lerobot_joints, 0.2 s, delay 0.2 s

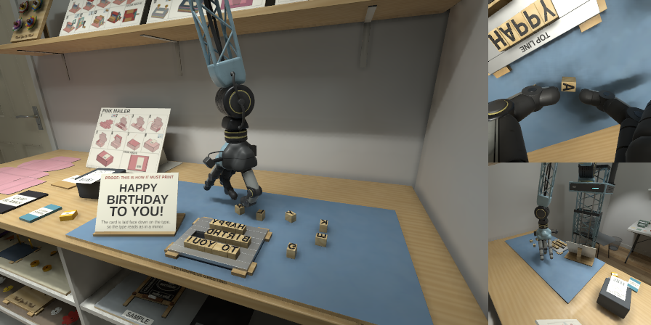R joints -11 68 -13 106 63 13 -107, 634 3 47, 0 0 -100, 62 78 0, 26, tips 0 -26 158, 30 125 157, 0 24 160, -30 125 157. Torso joints 804. Camera 16 -167 374, 92 23 -31, 23 -97 -3
{"j1.pos": -11.5, "j2.pos": 68.4, "j3.pos": -12.8, "j4.pos": 106.0, "j5.pos": 62.6, "j6.pos": 13.1, "j7.pos": -107.0, "grip.pos": 17, "thumb_x.pos": 0.0, "thumb_y.pos": -25.7, "thumb_z.pos": 157.6, "index_x.pos": 30.3, "index_y.pos": 124.7, "index_z.pos": 156.9, "middle_x.pos": 0.0, "middle_y.pos": 23.7, "middle_z.pos": 159.8, "ring_x.pos": -30.3, "ring_y.pos": 124.9, "ring_z.pos": 156.8, "t1.pos": 804.0}

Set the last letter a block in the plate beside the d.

{"j1.pos": -10.6, "j2.pos": 69.6, "j3.pos": -11.8, "j4.pos": 105.2, "j5.pos": 62.7, "j6.pos": 12.1, "j7.pos": -107.4, "grip.pos": 17, "thumb_x.pos": 0.0, "thumb_y.pos": -26.1, "thumb_z.pos": 157.7, "index_x.pos": 30.3, "index_y.pos": 124.4, "index_z.pos": 157.2, "middle_x.pos": 0.0, "middle_y.pos": 23.8, "middle_z.pos": 159.7, "ring_x.pos": -30.3, "ring_y.pos": 124.3, "ring_z.pos": 156.7, "t1.pos": 804.0}
